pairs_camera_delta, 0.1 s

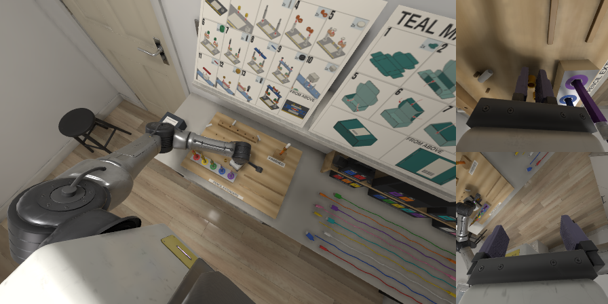R 348 212 152, 0 36 93, 50 81 -32, 94. L 57 65 794, 0 36 93, -67 69 -27, 16. Base. Head 37 69. Camera 814, 0 -36 -93

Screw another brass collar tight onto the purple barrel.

R: position x=+0 y=+0 z=+0 | L: position x=-2 y=-10 z=-32 rotation rx=+0.0 ry=-4.6 rz=-11.8 grip=-16 | base forward=+0 left=+0 turn_left=+0.0
